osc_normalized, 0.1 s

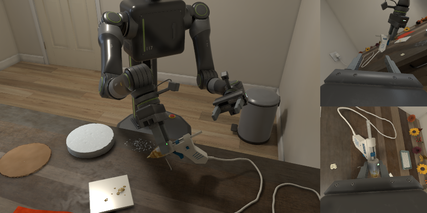R 795 -310 91, 67 8 -74, 61 -63 48, 30. L 729 -59 89, 65 -75 11, -60 -60 -53, 68. Camera 1280 -561 566, -76 37 -53, 44 90 -1

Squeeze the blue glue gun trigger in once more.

[0.028, -0.117, -0.026, 0.010, -0.007, 0.079, 1.00, 0.000, 0.000, 0.000, 0.000, 0.000, 0.000, -0.24]
